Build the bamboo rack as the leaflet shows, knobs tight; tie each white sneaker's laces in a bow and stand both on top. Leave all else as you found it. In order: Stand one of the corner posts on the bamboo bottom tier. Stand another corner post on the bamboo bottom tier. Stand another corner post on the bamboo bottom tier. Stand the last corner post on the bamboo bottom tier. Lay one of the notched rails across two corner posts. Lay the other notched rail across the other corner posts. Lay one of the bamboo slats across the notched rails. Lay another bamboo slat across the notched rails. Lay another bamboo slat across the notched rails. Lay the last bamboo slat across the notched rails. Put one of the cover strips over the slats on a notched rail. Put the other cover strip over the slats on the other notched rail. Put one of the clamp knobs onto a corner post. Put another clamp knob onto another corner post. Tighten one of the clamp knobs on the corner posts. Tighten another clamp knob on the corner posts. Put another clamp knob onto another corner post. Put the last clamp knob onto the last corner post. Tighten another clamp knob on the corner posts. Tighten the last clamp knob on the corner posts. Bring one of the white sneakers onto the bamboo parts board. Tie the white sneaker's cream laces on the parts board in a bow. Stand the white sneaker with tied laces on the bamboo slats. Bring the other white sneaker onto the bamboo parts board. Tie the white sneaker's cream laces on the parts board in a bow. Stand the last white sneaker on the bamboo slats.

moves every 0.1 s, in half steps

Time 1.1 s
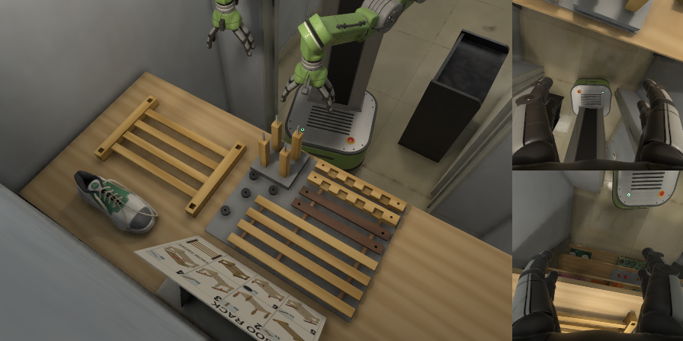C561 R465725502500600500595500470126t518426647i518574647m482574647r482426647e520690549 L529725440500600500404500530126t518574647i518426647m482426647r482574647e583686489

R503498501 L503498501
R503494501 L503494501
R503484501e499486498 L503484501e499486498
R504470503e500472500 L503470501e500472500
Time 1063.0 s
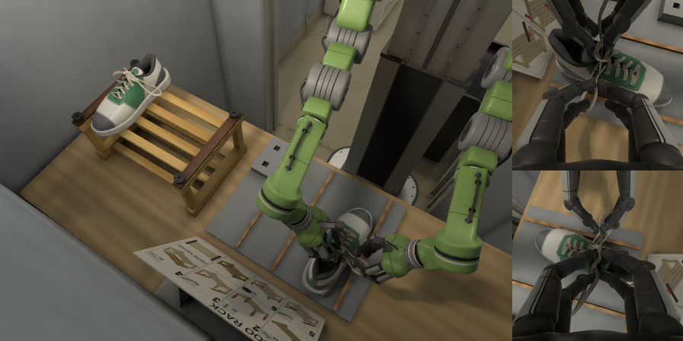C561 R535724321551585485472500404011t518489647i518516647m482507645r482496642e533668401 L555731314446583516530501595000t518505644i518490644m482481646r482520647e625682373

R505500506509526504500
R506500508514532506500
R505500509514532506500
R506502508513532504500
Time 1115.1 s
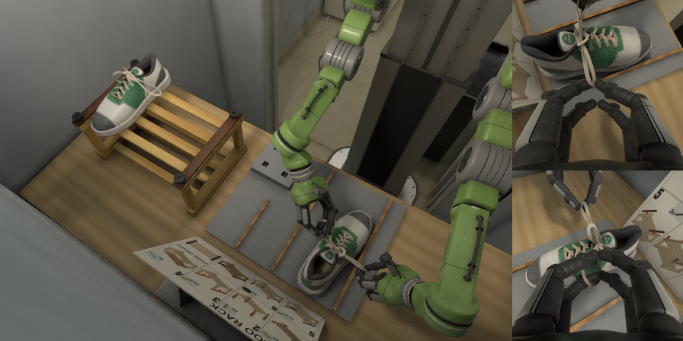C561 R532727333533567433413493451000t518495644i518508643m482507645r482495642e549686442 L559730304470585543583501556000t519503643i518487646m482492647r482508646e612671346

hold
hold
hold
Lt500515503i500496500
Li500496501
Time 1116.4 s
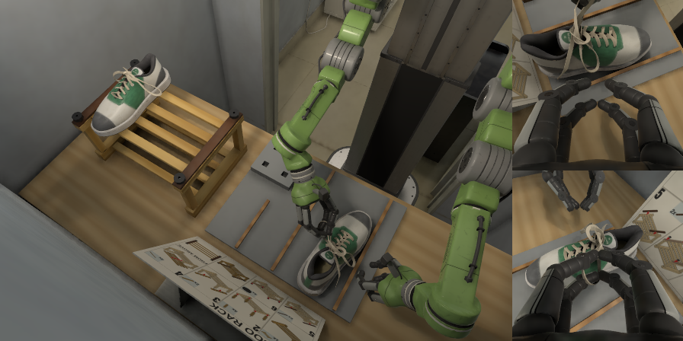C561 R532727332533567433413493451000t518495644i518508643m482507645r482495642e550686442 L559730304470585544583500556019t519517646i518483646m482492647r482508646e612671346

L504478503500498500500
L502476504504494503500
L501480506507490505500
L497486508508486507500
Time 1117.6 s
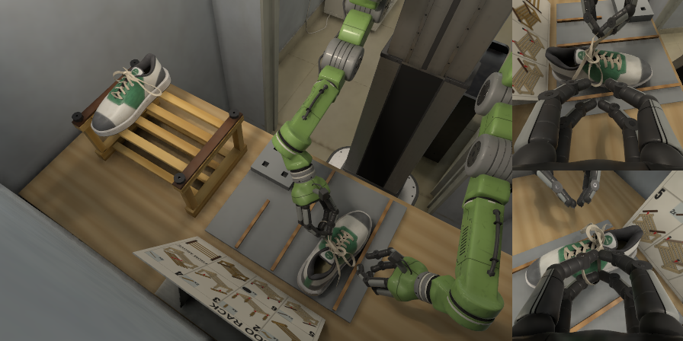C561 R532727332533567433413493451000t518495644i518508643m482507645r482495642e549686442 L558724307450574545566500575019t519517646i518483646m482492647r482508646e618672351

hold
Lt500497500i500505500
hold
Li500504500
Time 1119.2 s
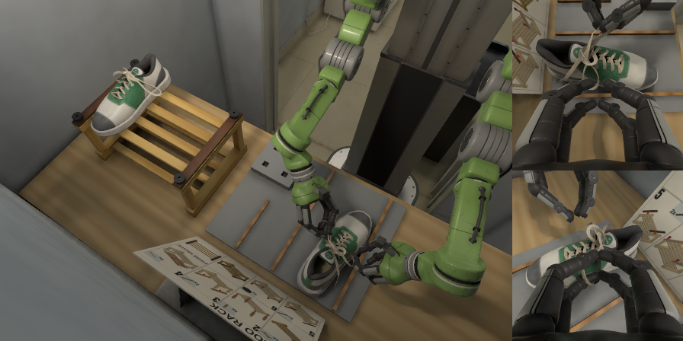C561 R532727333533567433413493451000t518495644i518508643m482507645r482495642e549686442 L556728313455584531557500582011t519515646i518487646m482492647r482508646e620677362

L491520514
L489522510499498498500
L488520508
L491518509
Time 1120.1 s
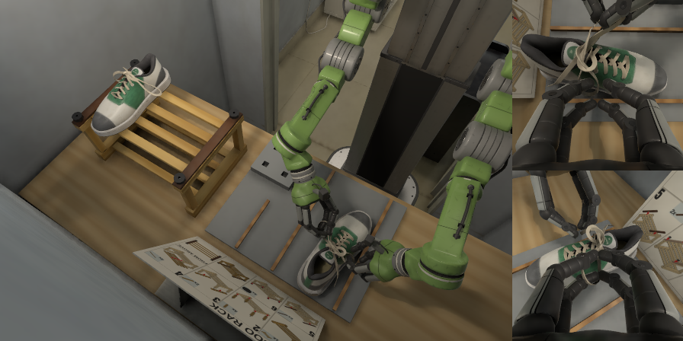C561 R532727332533567433413493451000t518495644i518508643m482507645r482495642e549686442 L553734315456585529555500583011t519515646i518487646m482492647r482508646e619680364

L497502504
L497504506
L497504506
hold
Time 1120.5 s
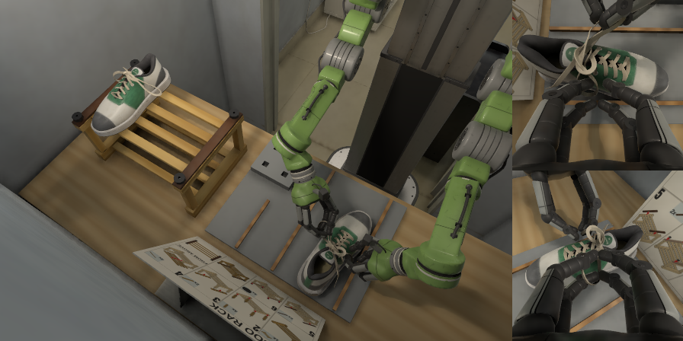C561 R532727332533567433413493451000t518495644i518508643m482507645r482495642e549686442 L552735316456585529555500583011t519515646i518487646m482492647r482508646e619680365

hold
hold
Lt500481494i500515493
hold
Lt500485494i500513493
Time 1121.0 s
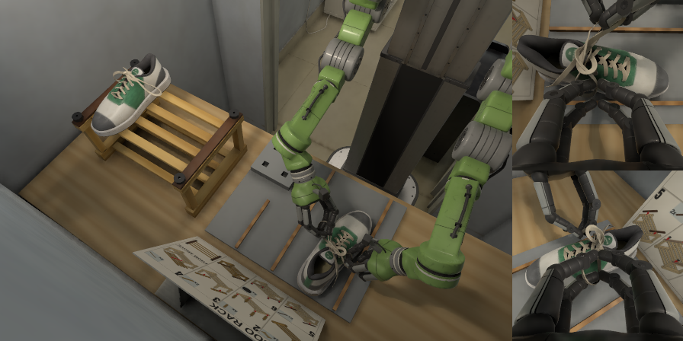C561 R532727332533567433413493451000t518495644i518508643m482507645r482495642e549686442 L552735316456585529555500583000t519505645i518491645m482492647r482508646e619681365

Li500513493
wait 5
R497498506 L503496501502500504500
R493498508 L504494498504500507500
R491498509 L504494495505500509500
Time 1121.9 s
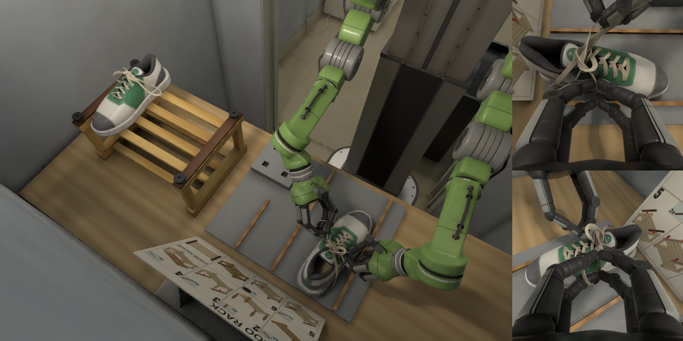C561 R531727333533567433413493451000t518495644i518508643m482507645r482495642e549686442 L552734316454584530555500583000t519505644i518490644m482492647r482508646e619680364

R490498507 L507494496506500508500
R488498508 L507494496506500508500
R488498508 L504494495506500511500
R491498509 L504494495506500511500
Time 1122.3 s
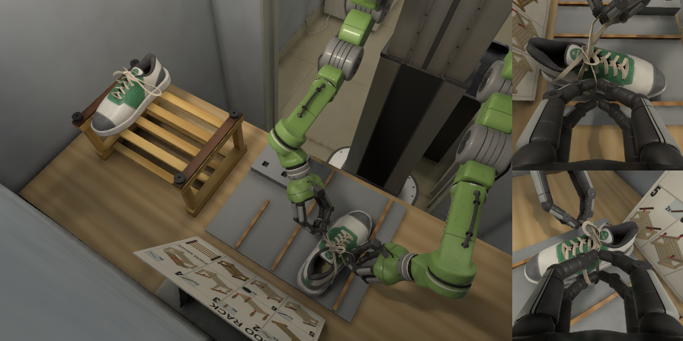C561 R529727334533567433413493451000t518495644i518508643m482507645r482495642e549686442 L553733315448579534555500583000t519505644i518490644m482492647r482508646e620680363

R491498509 L504494495505500509500
R491498509 L504494495505500509500
R491498509 L504496495506500508500
R491498509 L503496494506500508500
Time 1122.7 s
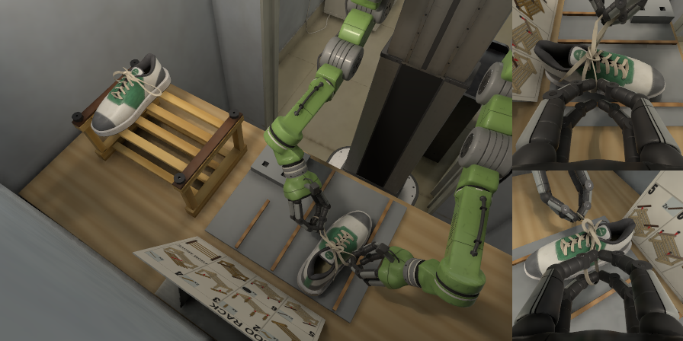C561 R527727336533567433413493451000t518495644i518508643m482507645r482495642e549686442 L554732314444574537555500583000t519505644i518490644m482492647r482508646e621680360

R490498507 L503494494505500509500
R494498505
R497498504
hold
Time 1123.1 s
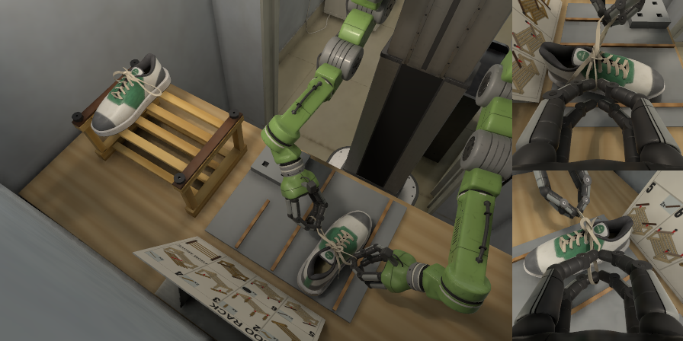C561 R525727337533567433413493451000t518495644i518508643m482507645r482495642e549686443 L554731312441571539555500583000t519505644i518490644m482492647r482508646e621680359

hold
hold
hold
Rt500488502i500512504
Rt500484503i500513504
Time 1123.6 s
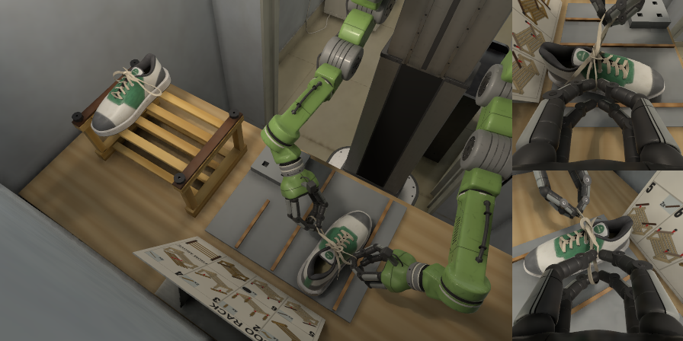C561 R525727337533567433413493451000t518493645i518509643m482507645r482495642e549686442 L554731312441571539555500583000t519505644i518490644m482492647r482508646e621680359

Rt500485502
hold
hold
Ri500501500
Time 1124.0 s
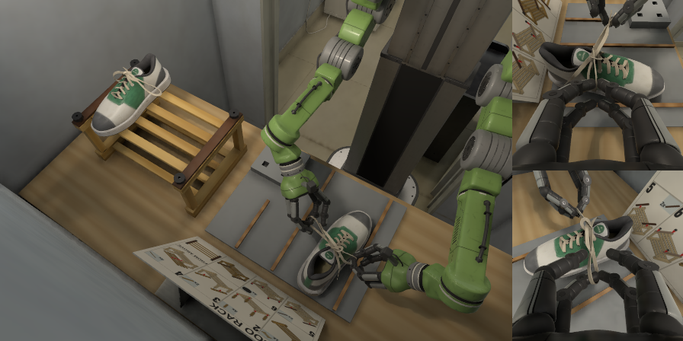C561 R525727337533567433413493451026t518479647i518521647m482507645r482495642e549686442 L554731313441571539555500583000t519505644i518490644m482492647r482508646e621680359

hold
hold
hold
R496500502
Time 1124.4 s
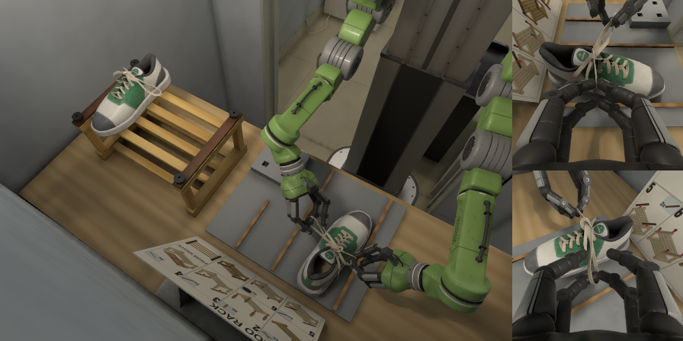C561 R525727337533567433413493451026t518479647i518521647m482507645r482495642e549686442 L554731312441571539555500583000t519505644i518490644m482492647r482508646e621680359

R493500504
R491498505
R491498505
R490498503
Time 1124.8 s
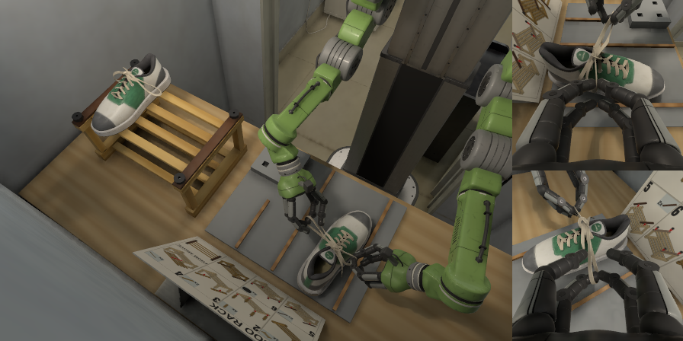C561 R523727337533567433413493451026t518479647i518521647m482507645r482495642e548686442 L554731312441571539555500583000t519505644i518490644m482492647r482508646e621680359

R491500505
R493500504
hold
R501498502
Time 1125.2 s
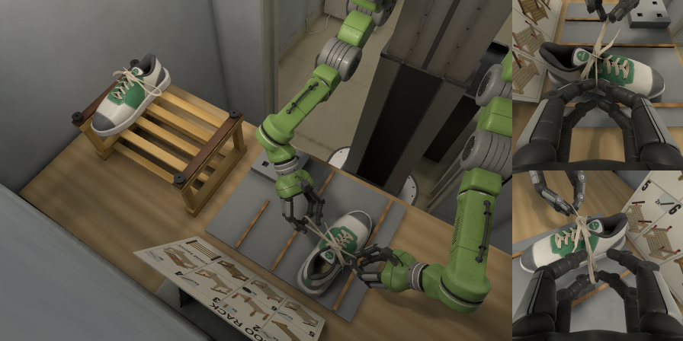C561 R522727337533567433413493451026t518479647i518521647m482507645r482495642e548686442 L554731313441571539555500583000t519505644i518490644m482492647r482508646e621680359

hold
hold
hold
hold
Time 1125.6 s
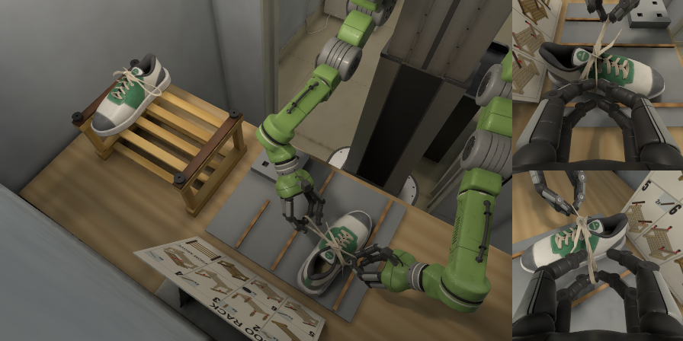C561 R522727337533567433413493451026t518479647i518521647m482507645r482495642e548686442 L554731312441571539555500583000t519505644i518490644m482492647r482508646e621680359

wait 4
R508500498
R512502494
R516502492
R516502492
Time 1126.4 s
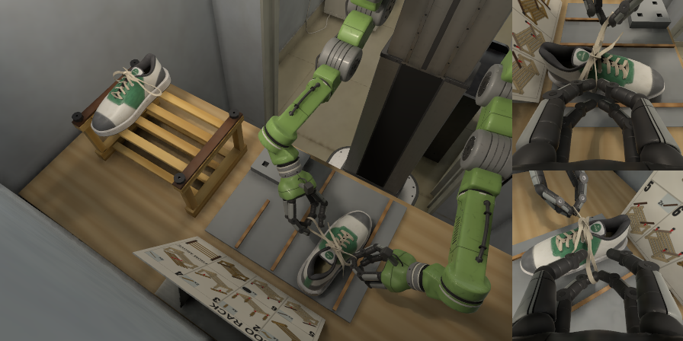C561 R524727336533567433413493451026t518479647i518521647m482507645r482495642e548686441 L554731313441571539555500583000t519505644i518490644m482492647r482508646e621680359

R512500496
hold
hold
hold
Rm500504500r500492505
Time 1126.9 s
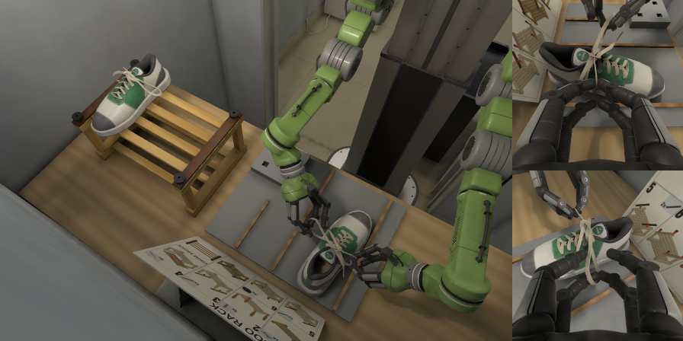C561 R526728335533567433413493451026t518479647i518521647m482507645r482495642e548686441 L554731313441571539555500583000t519505644i518490644m482492647r482508646e621680359

Rm500510501r500486504
Rm500511501r500486504
Rm500512502r500488502
Rm500510501r500487501
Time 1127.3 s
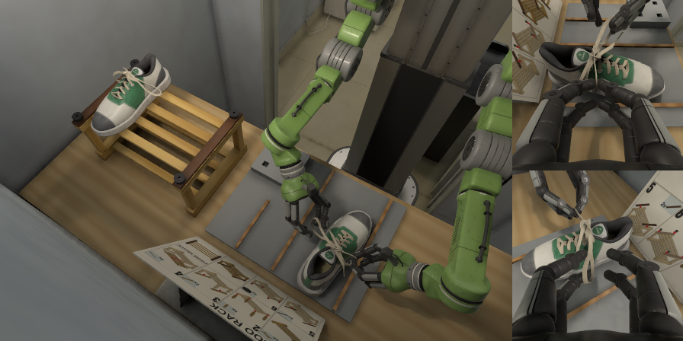C561 R526728335533567433413493451026t518479647i518521647m482519646r482480647e548686441 L554731312441571539555500583000t519505644i518490644m482492647r482508646e621680359

Rr500488501
Rr500488500
Rm500502500r500488499
Rr500489499
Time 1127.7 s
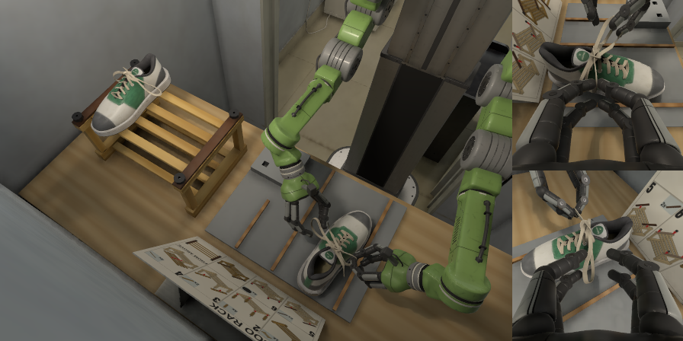C561 R526728335533567433413493451026t518478647i518521647m482524646r482467647e548686441 L554731312441571539555500583000t519505644i518490644m482492647r482508646e621680359

hold
hold
R509498509r500498500
R516496514500498500500
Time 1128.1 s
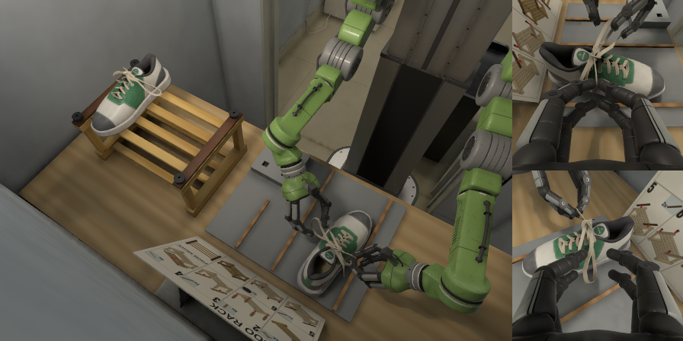C561 R527727336533567433413493451026t518478647i518521647m482524646r482460647e549686442 L554731312441571539555500583000t519505644i518490644m482492647r482508646e621680359

R514492513504492500500
R506488508508484503500
R499486503508482503500
R496488500510480502500
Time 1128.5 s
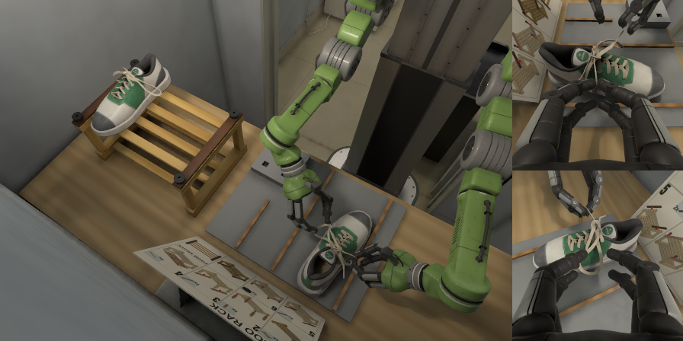C561 R528726338539571441419495442026t518478647i518521647m482524646r482459647e547684440 L554731313441571539555500583000t519505644i518490644m482492647r482508646e621680359

R495488498510480502500
R495486498511480503500
R496486500511480503500
R496486502511482503500
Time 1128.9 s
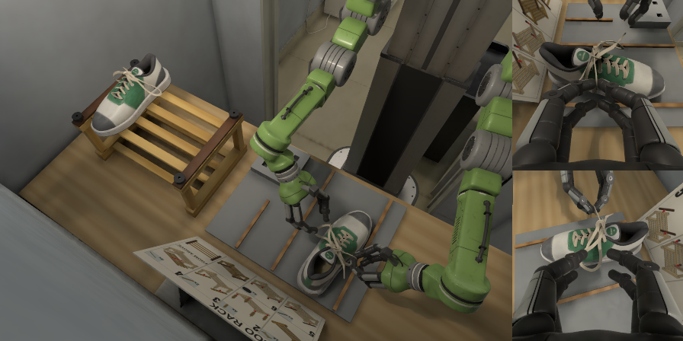C561 R527723337545575452429499430026t518478647i518521647m482524646r482459647e542681432 L554731312441571539555500583000t519505644i518490644m482492647r482508646e621680359

hold
R501496502503496501500
hold
R501498502
hold
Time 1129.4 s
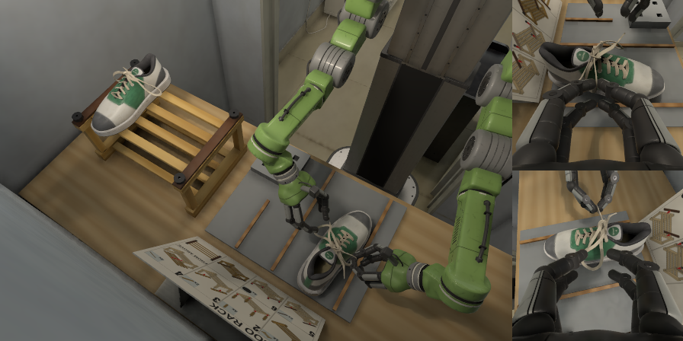C561 R527723338546577456431500428026t518478647i518521647m482524646r482459647e541679430 L554731313441571539555500583000t519505644i518490644m482492647r482508646e621680359

Rt500507500i500494500r500508500
Rt500509500r500514500
Rt500507500r500513500
Rr500510500
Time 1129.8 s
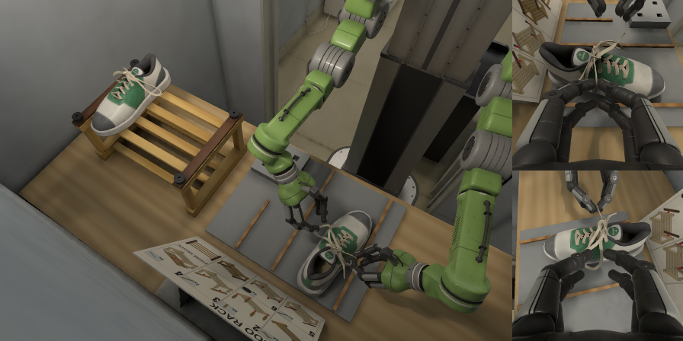C561 R527723337546577456431500428013t518487647i518516647m482524646r482472647e540679430 L554731312441571539555500583000t519505644i518490644m482492647r482508646e621680359

hold
hold
hold
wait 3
R498506496505494506500
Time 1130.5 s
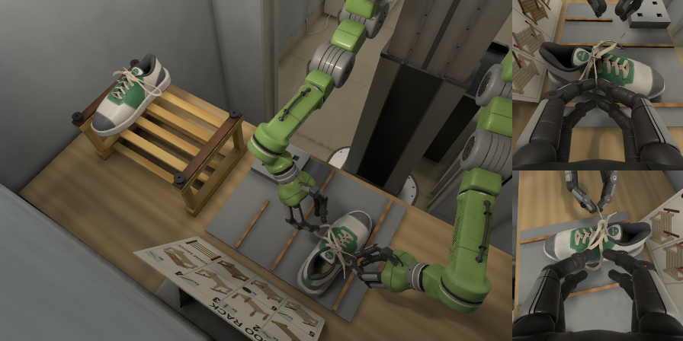C561 R527723337546577456431500428012t518487647i518515647m482524646r482475647e540679430 L554731312441571539555500583000t519505644i518490644m482492647r482508646e621680359

R496512493511486512500
R496514488513482516500
R497516490513484516500
R503518492509490513500
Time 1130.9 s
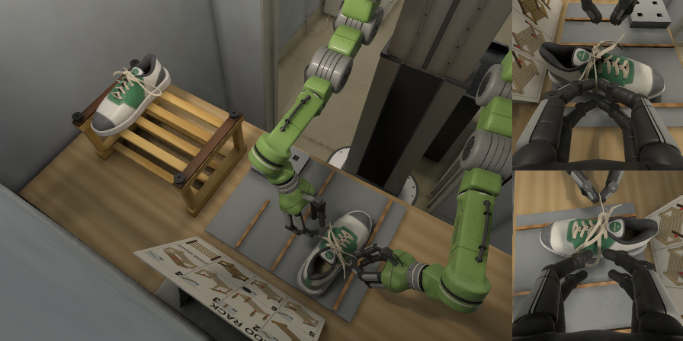C561 R525726335543584467439500421012t518487647i518515647m482524646r482475647e538677423 L554732312441571539555500583000t519505644i518490644m482492647r482508646e621680359

R508520494505494509500
R511522494
R511522494
R511522494500500500500
